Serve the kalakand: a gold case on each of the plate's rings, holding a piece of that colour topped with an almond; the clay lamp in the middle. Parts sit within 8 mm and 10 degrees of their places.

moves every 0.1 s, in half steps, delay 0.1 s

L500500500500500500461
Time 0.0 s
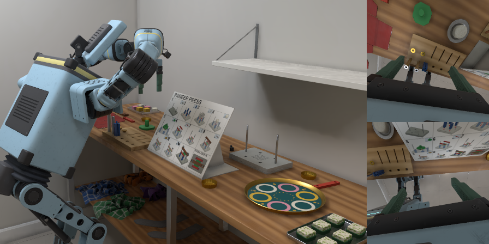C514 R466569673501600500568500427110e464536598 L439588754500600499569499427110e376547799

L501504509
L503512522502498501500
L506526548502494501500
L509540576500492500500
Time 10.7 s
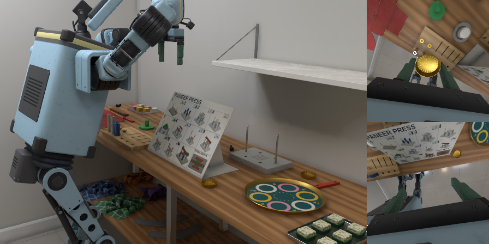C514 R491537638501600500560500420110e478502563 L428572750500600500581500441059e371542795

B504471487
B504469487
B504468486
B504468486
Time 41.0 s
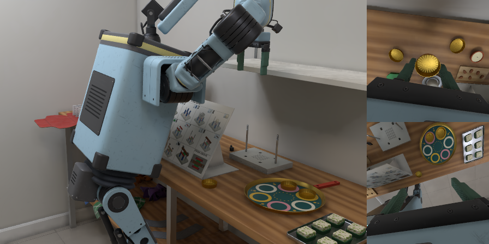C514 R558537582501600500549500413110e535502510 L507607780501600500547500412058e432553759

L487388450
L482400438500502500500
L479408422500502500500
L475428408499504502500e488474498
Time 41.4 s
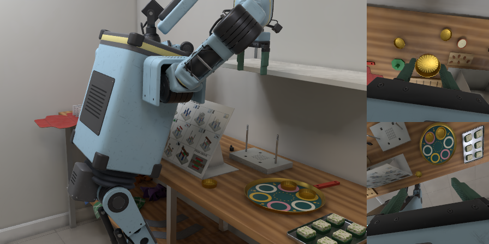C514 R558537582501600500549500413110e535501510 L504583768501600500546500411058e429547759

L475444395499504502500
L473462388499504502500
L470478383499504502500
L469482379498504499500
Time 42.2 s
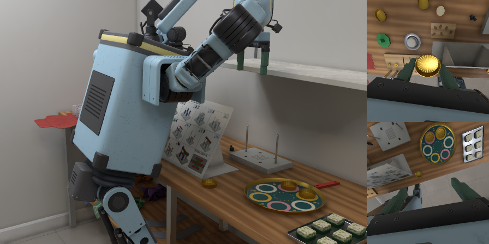C514 R558537582501600500549500413110e535501510 L492568719500600501540501408058e433539759

L489496450
L495498475
hold
hold
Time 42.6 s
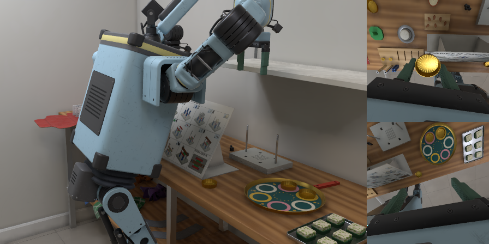C514 R558537582501600500549500413110e535502510 L490566710500600500540500408058e436537759

hold
hold
hold
B500498499
B499495497
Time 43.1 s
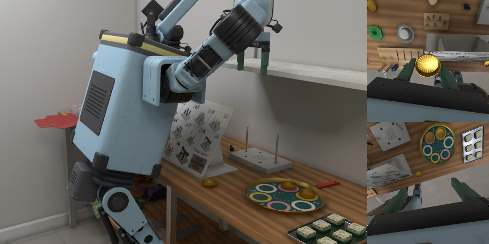C514 R558537581501600500548499413110e535502509 L490567710500600500539500408058e436538758

B497492494
B496488492
B496485490
L501500498 B495482488
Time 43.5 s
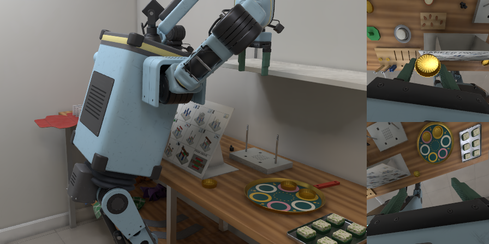C514 R558537574501600500547500411110e534502503 L493566704500600500537500407058e440538754

B494479486
B493476485
B492473483
B491471481
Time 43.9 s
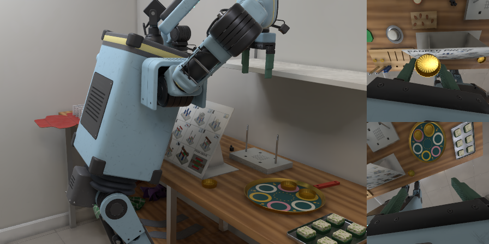C514 R559537559501600500542500409110e531502488 L500567692500600500533500406058e449538744

B490469480
B490467478
B490466477
B489464476
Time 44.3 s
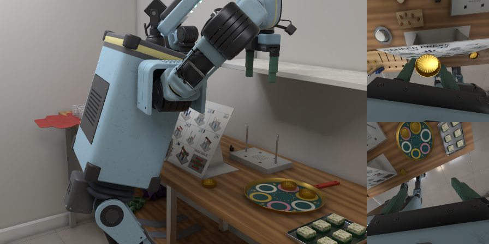C514 R558537534501600500535500406110e525502469 L509567671500600500526500403058e461538729

B488463476
B489463476
B489462475
B488462474
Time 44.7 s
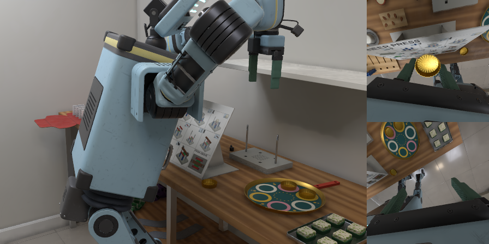C514 R555537510501600500528500404110e517502447 L517567650500600500518500402058e473538711

B488462474
B488462475
B489463477
B490465477
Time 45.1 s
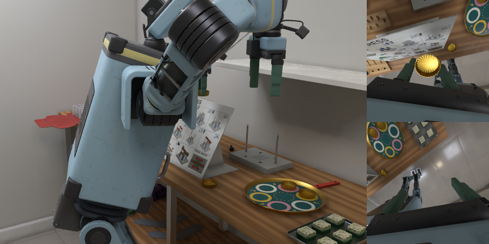C514 R549537485501600500521500402110e507502426 L522566628500600500511500401058e483538692

B490467478
B490468479
B491470480
B491471481
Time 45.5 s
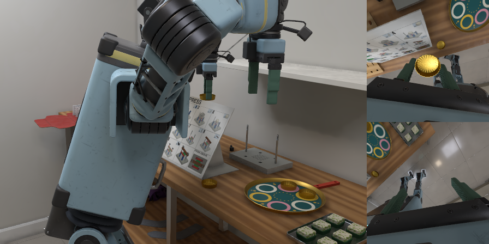C514 R544537465501600500514500401110e498502408 L526566609500600500504500400058e492538676

B492474483
B493477485
B494480486
B495483488
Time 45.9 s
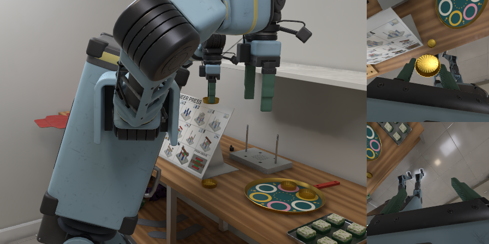C514 R539537452501600500510500401110e490502395 L527567597500600500500500400058e497538663

B496486491
B497489493
B498492495
hold
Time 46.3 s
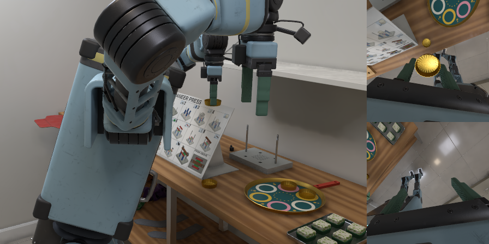C514 R537537445501600500508500400110e486502389 L528566590500600500498500400058e499538657

hold
hold
hold
hold
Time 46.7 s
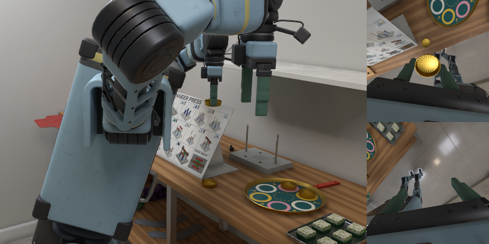C514 R537537445501600500508500400110e486502390 L528567590500600500498500400058e499538657

hold
L513508494
L527518488
L550534476500502500500
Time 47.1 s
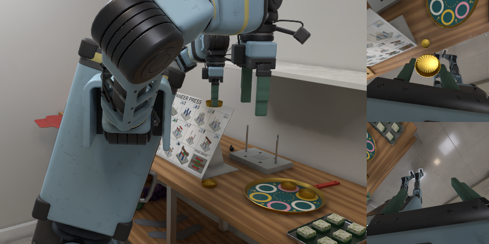C514 R537537445501600500508500400110e486502389 L531569589500600500498500400058e501538656

L570548466500504500500
L584558460500504500500
L592562456
L592562454500502500500
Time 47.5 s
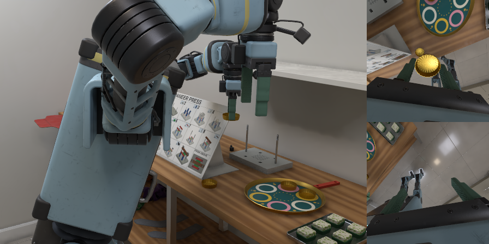C514 R537537445501600500508500400110e486502389 L549581581500600500495500400058e515544648

L592564454498504499500e556524449
L594566455499504497500e553522446
L594564456499504497500
L594566455
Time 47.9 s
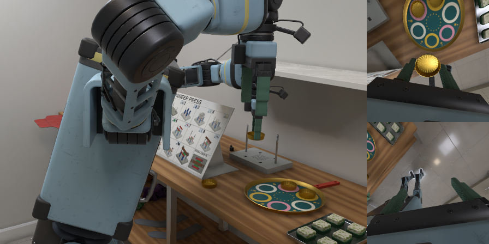C514 R537537445501600500508500400110e486501389 L571597570499600500492500400058e527550635

L594566455501504498500
L592568456501504498500
L587574457
L580582460499502497500
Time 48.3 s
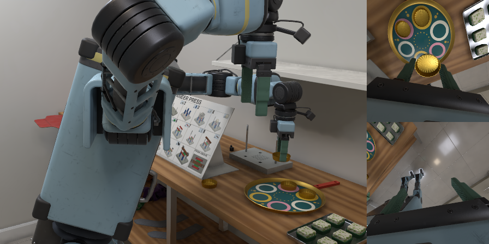C514 R537537445501600500508500400110e486501389 L591613560499600501490500400058e537557619

L572588464499504497500e526534424
L557594474e518536432
L542590482e510540442
L525570489e503532463
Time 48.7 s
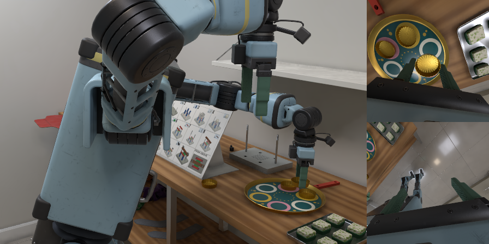C514 R537537445501600500508500400110e486501389 L601631556500600501488500401058e541565603

L509544497
L504520501
hold
hold
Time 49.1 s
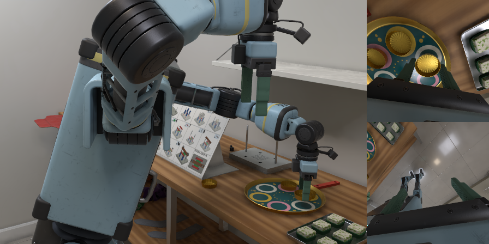C514 R537537445501600500508500400110e486501389 L602637555500600500488500401058e541568601

hold
L503510499499500502500
L503518497
L501524496
L503524499
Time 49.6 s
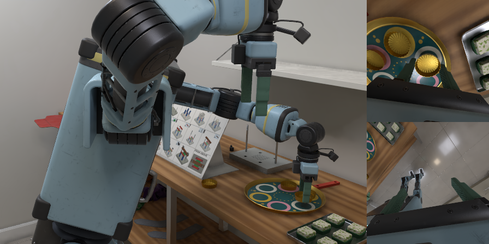C514 R537537445501600500508500400110e486501389 L603639555500600500488500401058e541570599

L500522500
L500516500
hold
L500502500
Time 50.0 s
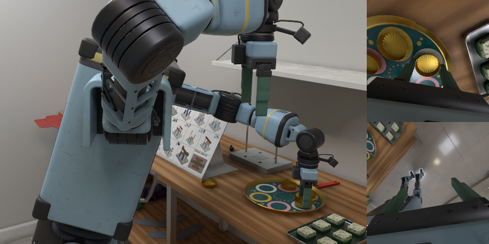C514 R537537445501600500508500400110e486502389 L603644555500600500488500401058e541572598

hold
hold
L500500500500500500508
hold
hold
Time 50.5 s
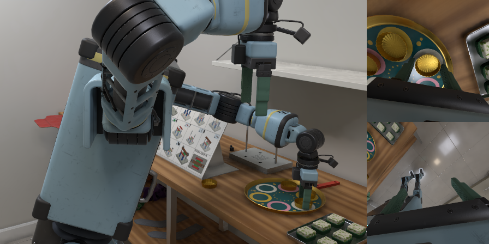C514 R537537445501600500508500400110e486501389 L603644555500600500488500401066e541572598

hold
L500492500
L500476500
L499450502
L497420503
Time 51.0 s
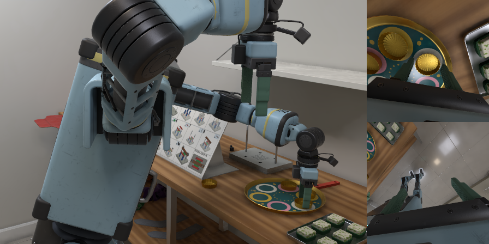C514 R537537445501600500508500400110e486502389 L603640555500600500488500401066e541569600

L490396505e504446535
L480386508e502440540
L472382514500500500500e494442544
L463384518e489446547
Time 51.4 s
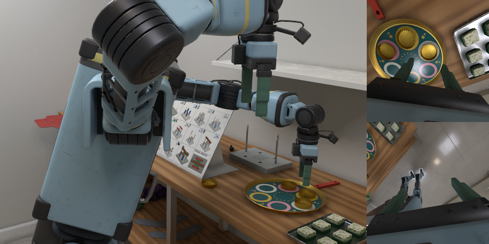C514 R537538445501600500508500400110e486502389 L600617556500600500489500401066e541557608

L450392524e484450551
L438402530e477456558
L428408536
L416422540
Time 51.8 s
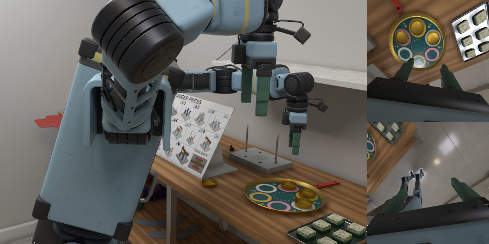C514 R537537445501600500508500400110e486501389 L586591563500600499488500401066e536547621

L406434545502500501500
L401446548e450466572
L396456549e441458572
L394464550e436470570
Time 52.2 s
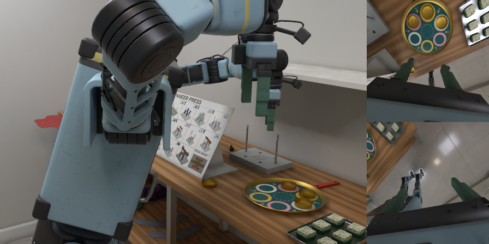C514 R537538445501600500508500400110e486502389 L565578572501600500488500401066e525540637

L391466551e430482568
L391468551e428488561
L394468550
L401472546
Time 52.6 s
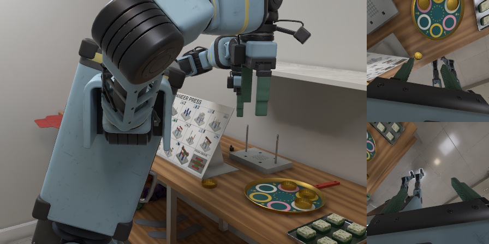C514 R537537445501600500508500400110e486502389 L541571583501600500488500401066e509537651

L421476538
L448484525
L470492514
L488496505
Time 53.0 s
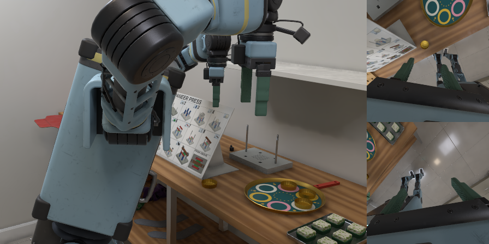C514 R537537445501600500508500400110e486502389 L529567589501600500488500401066e499536657

hold
hold
hold
B500501501
B501503503
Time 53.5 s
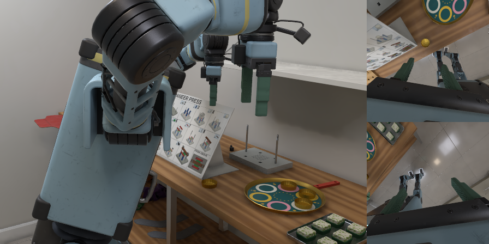C514 R537537445501600500508500400110e486502390 L528566590500600499488499401066e499536657

B503507505
B504511508
B505514511
B506517513
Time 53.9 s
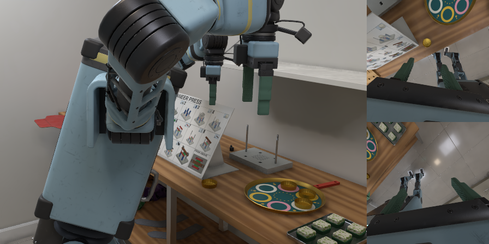C514 R540537452501600500510500401110e490502395 L528566596500600500491500400066e497536662

B508520515
B509523518
B509526521
B510528523
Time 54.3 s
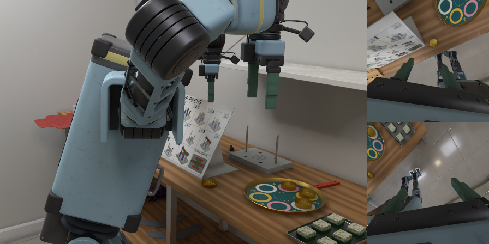C514 R545538464501600500515500401110e500502407 L527566607500600500495500400066e492536675

B511530524
B512532525
B512534527
B513536529
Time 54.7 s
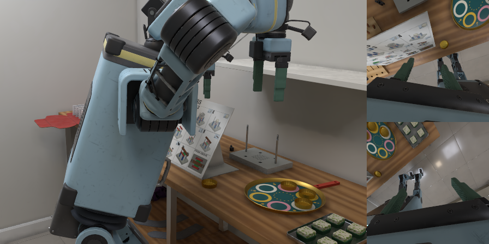C514 R553537485501600500522500403110e512502425 L523566626500600500503500400066e483536691

B513537529
L500500500 B514539530
B514539531
B514538530
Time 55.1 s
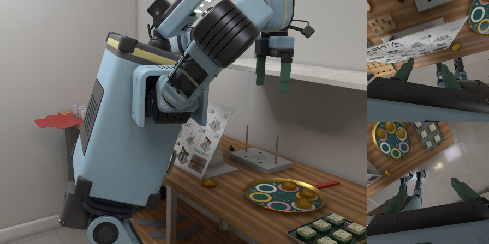C514 R561537515501600500532500405110e525502448 L517566653500600499513499401066e471536710

B514538530
B513538530
B513538530
B513537529
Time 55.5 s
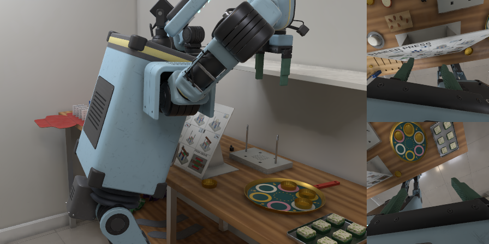C514 R565538538501600500540500408110e536502472 L509566672500600499521499402066e458536728

B513535528
B512534527
B511532525
B511529523
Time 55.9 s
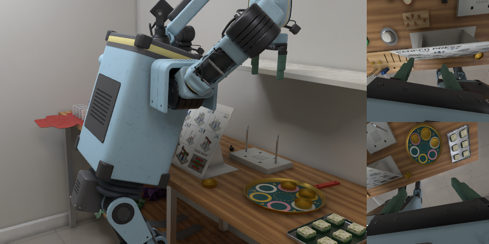C514 R566537566501600500548500412110e543502494 L499567694500600499531499405066e444536743

B510527521
B509524519
B508522517
B507519515
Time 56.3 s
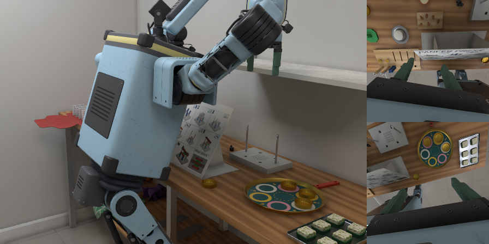C514 R566537582501600500553500415110e547502511 L492567706500600499536499407066e434536753

B506515512
B504512510
B503508507
B502505504
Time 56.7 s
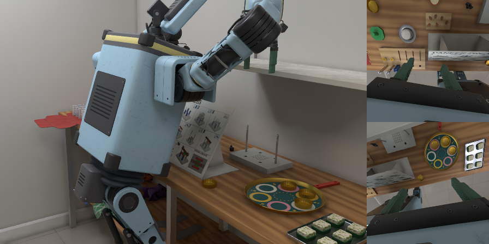C514 R566537593501600500556500417110e549502520 L487567714500600499539499408066e428536758

hold
hold
hold
hold
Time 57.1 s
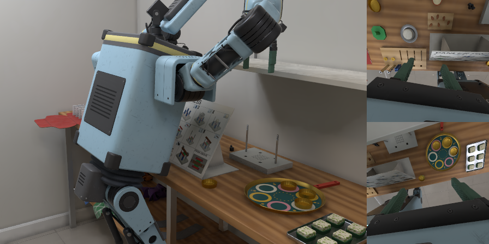C514 R566537594501600500556500417110e549502520 L487566715500600499539499408066e428536759

hold
L501502504500500500505
L503506516500502500500
L507514532500504500500
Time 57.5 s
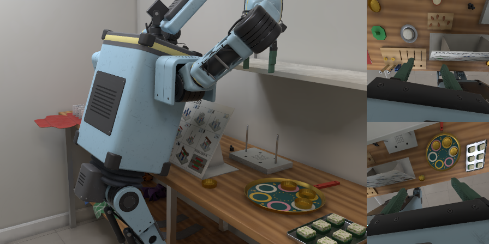C514 R566537594501600500556500417110e549502520 L487567715500600500539499408071e427537759

L514528561500506500500
L519540590500510500500
L520546607500512500500
L518550615500514500500
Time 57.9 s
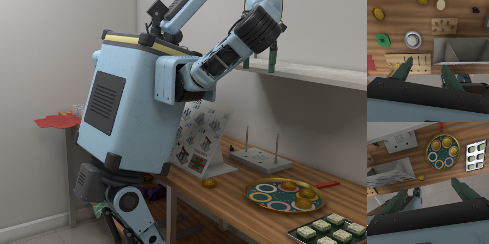C514 R566537594501600500556500417110e549502520 L491575734500600499532499405071e421543759

L513552617500514500500
L508552618503514499500
L502552618503514499500
L494554618500512500500e486508498
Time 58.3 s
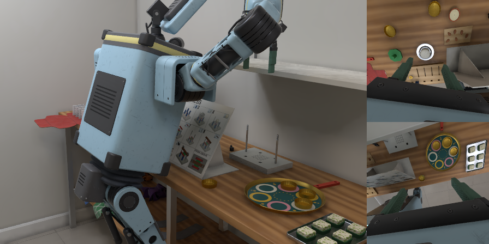C514 R566537594501600500556500417110e549502520 L492587760500600499522499402071e416548758

L489560614501512498500
L485566613503512499500
L481574605503512499500
L480580596501512498500
